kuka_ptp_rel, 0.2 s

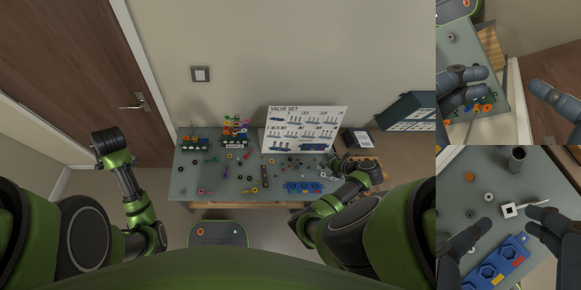R joints 57 9 87 40 -92 67, 418 -594 875, 22 -26 -94, -62 -78 7, 40, tips 0 -29 145, 12 28 146, -12 28 147. L joints 21 -3 136 -27 -101 -146, 389 384 1060, 3 -1 -100, 40 92 0, 43, tips 0 31 129, 12 -29 130, -12 -29 131. Torso joints 711. Base. Head 0 60. Camera 99 -1 1700, 50 0 -87, 0 -100 0

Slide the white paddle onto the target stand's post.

R: PTP_REL {A1 -0.41, A2 1.56, A3 -1.59, A4 -1.19, A5 7.00, A6 20.37}
L: PTP_REL {A1 -0.11, A2 0.13, A3 -0.09, A4 -0.65, A5 -0.37, A6 0.00}
L: GRIP(43.0)
